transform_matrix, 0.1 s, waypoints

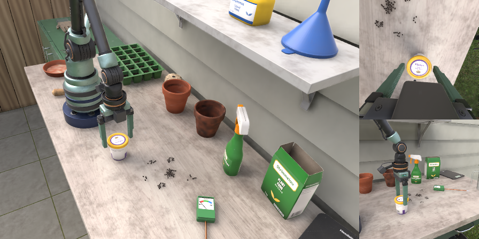R 160 -218 960, 0 0 -100, -81 -58 0, 78. Camera 316 -890 1586, 4 78 -62, 100 0 7
matrix: 0.583 -0.812 -0.003 0.160 -0.812 -0.583 0.004 -0.218 -0.005 0.000 -1.000 0.960; gripper: 0.078

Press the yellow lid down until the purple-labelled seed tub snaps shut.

matrix: 0.583 -0.812 -0.007 0.160 -0.812 -0.583 0.011 -0.219 -0.013 0.000 -1.000 0.973
